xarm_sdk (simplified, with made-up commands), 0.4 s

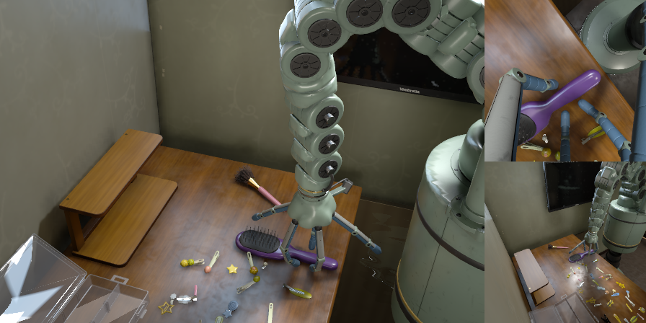R 267 198 769, 6 -7 -100, -66 74 -10, 44, tips 0 -28 192, 138 -45 165, 16 23 192, -17 23 191, -138 -45 165. Camera -414 706 1644, 71 -36 -60, -45 -89 1
arm.set_servo_cartesian([266.8, 198.0, 768.7, -174.4, -0.2, -138.2])
arm.set_gripper_position(206)
arm.move_thumb(0.0, -28.3, 191.6)
arm.move_index(138.3, -44.9, 165.5)
arm.move_middle(16.4, 22.5, 191.5)
arm.move_ring(-17.0, 23.3, 191.3)
arm.move_little(-138.3, -44.9, 165.5)

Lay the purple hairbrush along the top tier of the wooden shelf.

arm.set_servo_cartesian([266.6, 198.1, 761.1, -174.3, -0.1, -138.2])
arm.set_gripper_position(208)
arm.move_thumb(0.0, -27.8, 191.2)
arm.move_index(137.5, -45.1, 166.0)
arm.move_middle(16.3, 23.0, 191.6)
arm.move_ring(-16.8, 23.0, 191.3)
arm.move_little(-137.5, -45.1, 166.0)
